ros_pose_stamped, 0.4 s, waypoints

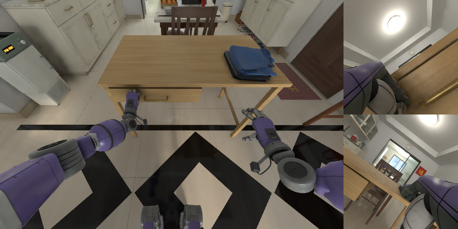R 436 -309 781, 62 -1 -79, 79 0 62, 96, tips 15 -12 123, 21 105 124, 4 106 125, -12 107 122. L 700 201 694, 86 -1 -51, -51 1 -86, 0, tips 13 -39 121, 22 -45 124, 3 -47 123, -13 -51 122. Base. Head 0 54. Camera 181 0 1215, 58 0 -81, 0 -100 0
right_pose: {position: {x: 0.4356, y: -0.3090, z: 0.7808}, orientation: {x: 0.670, y: 0.667, z: 0.229, w: 0.232}}
right_gripper: {position: 0.0960}
right_thumb: {thumb_x: 0.0150, thumb_y: -0.0118, thumb_z: 0.1231}
right_index: {index_x: 0.0212, index_y: 0.1053, index_z: 0.1244}
right_middle: {middle_x: 0.0039, middle_y: 0.1059, middle_z: 0.1254}
right_ring: {ring_x: -0.0123, ring_y: 0.1069, ring_z: 0.1219}
left_pose: {position: {x: 0.7001, y: 0.2007, z: 0.6941}, orientation: {x: -0.611, y: 0.617, z: -0.352, w: 0.348}}
left_gripper: {position: 0.0000}
left_thumb: {thumb_x: 0.0127, thumb_y: -0.0385, thumb_z: 0.1211}
left_index: {index_x: 0.0217, index_y: -0.0452, index_z: 0.1239}
left_middle: {middle_x: 0.0033, middle_y: -0.0471, middle_z: 0.1234}
left_ring: {ring_x: -0.0127, ring_y: -0.0509, ring_z: 0.1220}
base: {forward: 0.0000, left: 0.0000, turn_left: 0.000}
head: {pan: 0.000, tilt: 0.951}

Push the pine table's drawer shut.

right_pose: {position: {x: 0.4366, y: -0.3087, z: 0.7802}, orientation: {x: 0.670, y: 0.667, z: 0.228, w: 0.232}}
right_thumb: {thumb_x: 0.0149, thumb_y: -0.0114, thumb_z: 0.1234}
right_index: {index_x: 0.0212, index_y: 0.1052, index_z: 0.1241}
right_middle: {middle_x: 0.0039, middle_y: 0.1053, middle_z: 0.1253}
right_ring: {ring_x: -0.0123, ring_y: 0.1068, ring_z: 0.1219}
left_pose: {position: {x: 0.7162, y: 0.2028, z: 0.6939}, orientation: {x: -0.606, y: 0.613, z: -0.360, w: 0.357}}
left_thumb: {thumb_x: 0.0132, thumb_y: -0.0405, thumb_z: 0.1209}
left_index: {index_x: 0.0220, index_y: -0.0486, index_z: 0.1248}
left_middle: {middle_x: 0.0023, middle_y: -0.0522, middle_z: 0.1256}
